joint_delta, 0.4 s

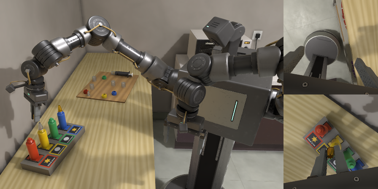R joints -30 136 5 77 -52 39 -54, 532 -622 208, 20 -5 -98, -26 -97 0, 17. L joints 138 -5 -105 105 -56 41 -154, 384 -45 214, 0 0 -100, 0 -100 0, 110. Torso joints 621. Base. Camera 966 117 742, -76 -43 -49, -50 87 1

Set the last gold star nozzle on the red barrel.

R391526534422567525484483 L500501501501500500501500 B500500500
